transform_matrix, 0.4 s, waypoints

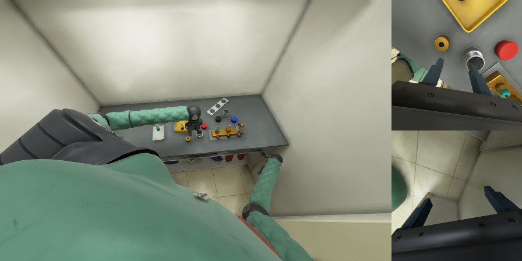R 732 -233 577, 0 0 -100, 95 -30 0, 110. L 540 342 900, 0 0 -100, 94 -33 0, 54. Base. Head 34 55. Camera 121 45 1677, 47 31 -83, 56 -83 0
right matrix: 0.302 0.953 0.001 0.732 0.953 -0.302 -0.002 -0.233 -0.002 0.002 -1.000 0.577; gripper: 0.110
left matrix: 0.329 0.944 0.004 0.540 0.944 -0.329 0.001 0.342 0.002 0.003 -1.000 0.900; gripper: 0.054
base: 0.000 0.000 0.000
head: 0.591 0.967

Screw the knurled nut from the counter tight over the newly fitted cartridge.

right matrix: 0.302 0.953 0.002 0.732 0.953 -0.302 -0.003 -0.233 -0.002 0.002 -1.000 0.577
left matrix: 0.171 0.985 0.001 0.504 0.985 -0.171 0.002 0.375 0.002 0.000 -1.000 0.864
